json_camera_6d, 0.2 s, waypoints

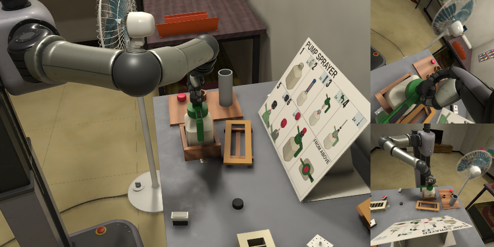R 34 -83 1136, 11 85 51, -25 -47 85, 34, tips 12 16 104, 21 63 105, 6 64 105, -8 34 51. Base. Camera 796, -8 -81 -59
{"arm": {"position": [0.034, -0.083, 1.136], "rotation": [-0.963, 0.219, -0.160, -0.247, -0.470, 0.847], "gripper": 0.034, "thumb": [0.012, 0.016, 0.104], "index": [0.021, 0.063, 0.105], "middle": [0.006, 0.064, 0.105], "ring": [-0.008, 0.034, 0.051]}, "base": [0.000, 0.000, 0.000]}

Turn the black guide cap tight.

{"arm": {"position": [0.034, -0.082, 1.136], "rotation": [-0.968, -0.074, 0.239, 0.243, -0.513, 0.823], "gripper": 0.019, "thumb": [0.013, 0.031, 0.101], "index": [0.019, 0.056, 0.104], "middle": [0.005, 0.055, 0.103], "ring": [-0.008, 0.034, 0.050]}, "base": [0.000, 0.000, 0.000]}
